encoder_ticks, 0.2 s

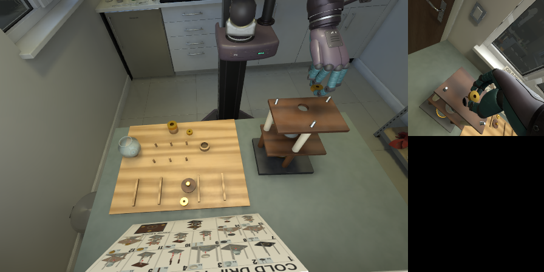R joints 12 16 28 95 -20 33 16, 585 109 328, 2 -2 -100, 99 15 1, 19, tips 16 30 124, 23 65 125, 5 63 125, -10 43 56, -22 42 51. Torso joints 763. Base. Camera 957 -191 662, -58 -2 -82, 5 100 -5
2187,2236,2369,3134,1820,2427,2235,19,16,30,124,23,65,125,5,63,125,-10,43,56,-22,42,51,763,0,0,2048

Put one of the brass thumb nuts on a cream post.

2177,2254,2430,3119,1828,2432,2180,5,17,45,120,22,57,123,5,55,121,-10,42,56,-22,42,51,763,0,0,2048
